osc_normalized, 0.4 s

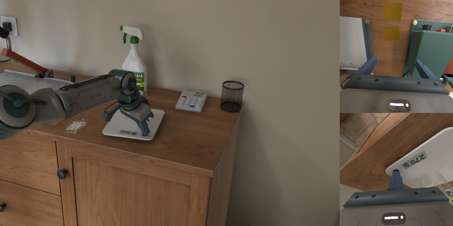R 599 -651 834, 39 -20 -90, 47 88 0, 0. L 724 239 955, 0 0 -100, 0 100 0, 110. Camera -428 -1066 1444, 85 28 -44, 33 -94 4

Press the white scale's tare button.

[-0.117, -0.039, 0.330, 0.001, 0.003, 0.000, 0.27, 0.002, 0.000, -0.001, 0.000, 0.000, 0.000, -1.00]
